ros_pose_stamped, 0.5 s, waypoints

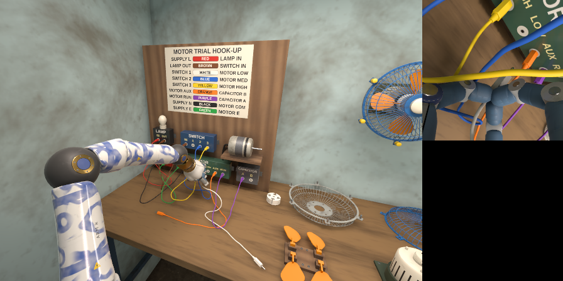R 642 66 88, 67 -10 -74, 26 -90 36, 1, tips 0 -9 133, 5 4 130, -9 7 133. Base. Camera -62 -250 547, 88 35 -33, 37 -93 2
pose: {position: {x: 0.6422, y: 0.0661, z: 0.0881}, orientation: {x: 0.912, y: 0.191, z: 0.340, w: 0.126}}
gripper: {position: 0.0012}
thumb: {thumb_x: 0.0000, thumb_y: -0.0086, thumb_z: 0.1332}
index: {index_x: 0.0050, index_y: 0.0038, index_z: 0.1303}
middle: {middle_x: -0.0085, middle_y: 0.0069, middle_z: 0.1330}
base: {forward: 0.0000, left: 0.0000, turn_left: 0.000}

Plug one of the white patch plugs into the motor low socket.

pose: {position: {x: 0.6820, y: 0.0787, z: 0.0713}, orientation: {x: 0.901, y: 0.230, z: 0.352, w: 0.108}}
gripper: {position: 0.0000}
thumb: {thumb_x: 0.0000, thumb_y: -0.0025, thumb_z: 0.1287}
index: {index_x: 0.0008, index_y: 0.0007, index_z: 0.1270}
middle: {middle_x: -0.0012, middle_y: 0.0007, middle_z: 0.1266}
base: {forward: -0.0001, left: -0.0001, turn_left: 0.000}
